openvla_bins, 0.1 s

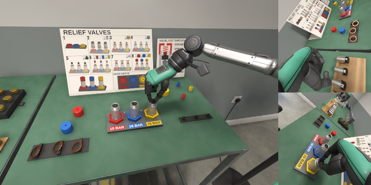R 54 24 502, -9 78 62, -98 5 -21, 0, tips 15 35 124, 16 56 126, 7 44 66, -10 42 59, -21 41 53. L -518 70 314, -5 78 63, -61 47 -63, 13, tips 17 -27 107, 17 -67 108, 6 -43 74, -10 -41 66, -22 -40 59. Base. Head -22 31. Camera 433, 6 -78 -63

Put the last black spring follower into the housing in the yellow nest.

128 128 128 128 128 128 0 128 127 129 128 129 129 128 128 128 128 128 128 128 128 128 128 128 128 128 128 128 35 128 128 128 128 128 128 128 128 128 128 128 128 128 128 128 128 128 128 128 128
